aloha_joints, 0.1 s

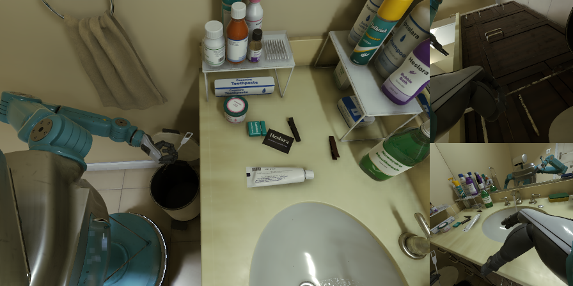R joints 59 65 -2 134 -82 67 -107, 483 -174 965, -8 83 -54, 100 8 -3, 96, tips 15 -12 123, 21 106 124, 4 106 125. L joints -52 32 27 131 -28 19 -11, 356 361 635, 86 25 -44, -31 95 -6, 0, tips 18 -41 104, 19 -53 110, 7 -45 63. Torso joints 72. Camera 507 -19 1397, -1 47 -88, 100 -4 -3
[-0.912, 0.563, 0.466, 2.287, -0.488, 0.335, -0.187, 0.00, 0.018, -0.041, 0.104, 0.019, -0.053, 0.110, 0.007, -0.045, 0.063, 1.030, 1.129, -0.043, 2.334, -1.440, 1.170, -1.874, 1.00, 0.015, -0.012, 0.123, 0.021, 0.106, 0.124, 0.004, 0.106, 0.125, 0.072]

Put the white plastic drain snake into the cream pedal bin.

[-0.880, 0.557, 0.432, 2.267, -0.500, 0.345, -0.205, 0.00, 0.018, -0.041, 0.105, 0.020, -0.048, 0.106, 0.007, -0.045, 0.063, 1.030, 1.128, -0.044, 2.334, -1.441, 1.170, -1.874, 1.00, 0.015, -0.012, 0.123, 0.021, 0.106, 0.124, 0.004, 0.106, 0.125, 0.072]
